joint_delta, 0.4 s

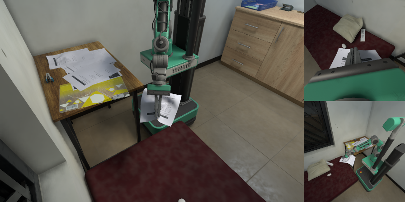R joints -52 -9 58 87 0 -1 0, 420 461 746, 44 56 -71, 79 -62 0, 2. Torso joints 357. Camera 754 916 1354, -41 -61 -68, -83 55 0

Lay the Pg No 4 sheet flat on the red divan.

R500497512491499499499498 T453
